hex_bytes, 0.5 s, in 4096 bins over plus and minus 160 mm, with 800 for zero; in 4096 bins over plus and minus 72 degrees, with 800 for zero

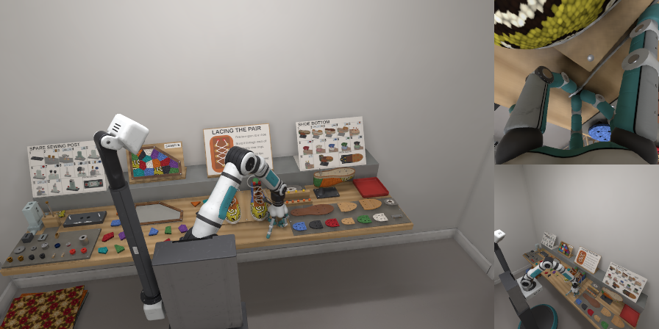R 107 1204 1308, -1 100 1, 98 1 -22, 12, tips 0 -14 133, 110 -36 132, 8 11 133, -8 11 132, -109 -35 133. Base. Camera 1203, -3 53 85, 100 5 0

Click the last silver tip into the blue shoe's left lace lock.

8037FD807800800800FB48008437FD8047FF7FE7D47CA7F98287D57F97FA7F77FC800800800
